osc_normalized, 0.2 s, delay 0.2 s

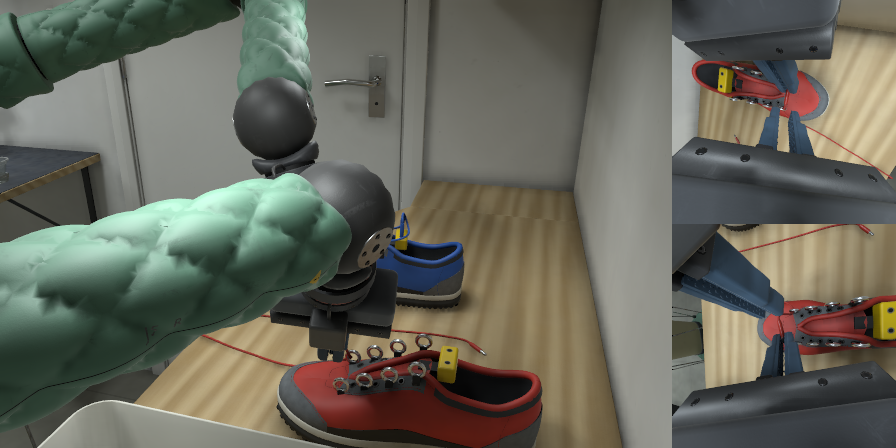R 774 -102 114, -11 44 -89, 99 4 -10, 4. L 766 -57 140, 31 -24 -92, -93 10 -34, 14. Base. Camera 863 -610 467, -15 91 -38, 99 15 -1

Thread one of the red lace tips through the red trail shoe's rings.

[0.000, 0.000, 0.000, 0.000, 0.000, 0.000, 0.99, 0.016, -0.031, -0.063, -0.013, -0.002, -0.014, 0.74, 0.000, 0.000, 0.000]
